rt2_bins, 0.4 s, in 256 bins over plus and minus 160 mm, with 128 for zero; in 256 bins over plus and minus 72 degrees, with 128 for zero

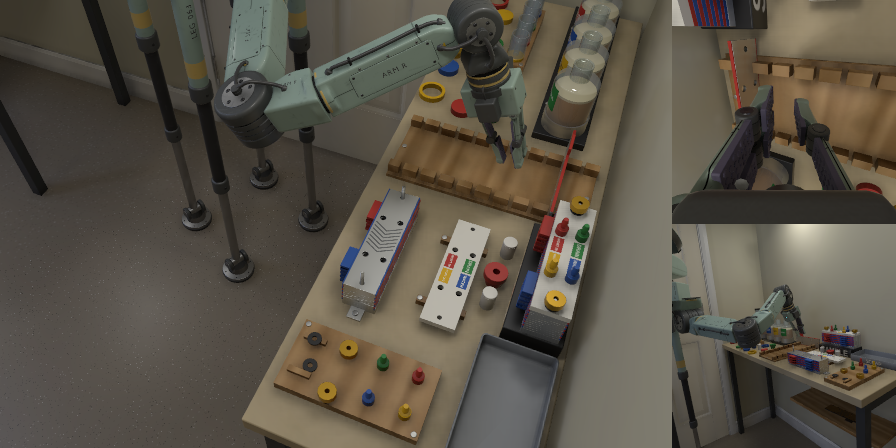R 772 69 115, 35 18 -92, -83 -40 -39, 20. Base. Camera 1169 -644 889, -48 40 -78, 65 76 -1

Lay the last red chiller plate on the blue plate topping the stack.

0 150 196 125 116 151 126 212 128 128 128
